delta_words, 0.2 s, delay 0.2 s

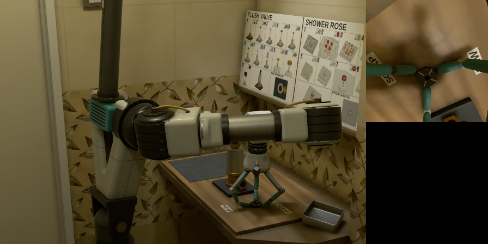R 218 733 1510, 0 100 0, -78 -1 62, 45, tips 0 -29 168, 26 14 168, -24 14 168. Camera 727, -1 27 96, 100 2 0

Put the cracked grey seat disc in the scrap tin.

R left 1 down 1 tipaway 0 close 13t500507500i493496500m506496500
